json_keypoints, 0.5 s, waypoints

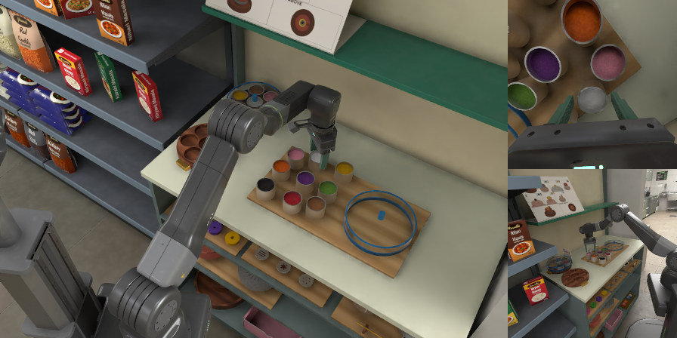R 425 604 56, 1 1 -100, -41 91 0, 70. Base. Camera 361 -458 1200, -8 65 -75, 99 12 0
{"arm": {"points": [424.4, 603.4, 175.7, 443.5, 563.0, 55.6, 406.7, 645.1, 55.9]}, "base": [0.0, 0.0, 0.000]}

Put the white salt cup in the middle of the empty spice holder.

{"arm": {"points": [424.1, 603.3, 169.1, 439.3, 571.6, 49.0, 410.3, 636.4, 49.2]}, "base": [-0.1, 0.0, 0.000]}
